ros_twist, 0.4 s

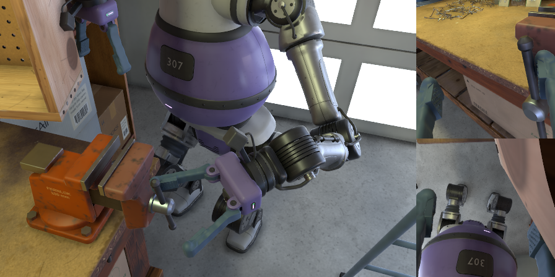R 443 42 1067, 0 0 -100, 0 -100 0, 100. L 636 371 1018, 87 -48 -14, -46 -88 13, 100. Camera 895 609 1475, -61 -42 -67, -57 82 0

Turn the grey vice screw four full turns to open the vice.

right_twist: {linear: {x: 0.000, y: 0.000, z: 0.000}, angular: {x: 0.00, y: 0.00, z: 0.00}}
right_gripper: {position: 0.100}
left_twist: {linear: {x: -0.011, y: 0.004, z: 0.003}, angular: {x: 0.00, y: 0.00, z: 0.00}}
left_gripper: {position: 0.100}
